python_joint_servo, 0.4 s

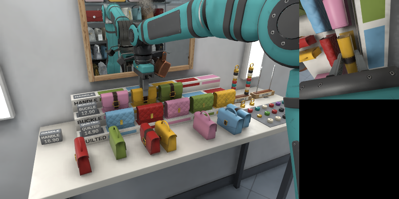R joints -4 14 87 0 78 96, 798 53 134, 0 0 -100, 100 -4 0, 30. Base. Camera 77 345 436, 84 -37 -40, -41 -91 -1
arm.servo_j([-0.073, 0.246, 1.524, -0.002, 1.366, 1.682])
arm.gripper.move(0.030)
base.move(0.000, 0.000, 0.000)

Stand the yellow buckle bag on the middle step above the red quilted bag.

arm.servo_j([-0.073, 0.247, 1.526, 0.000, 1.364, 1.682])
arm.gripper.move(0.042)
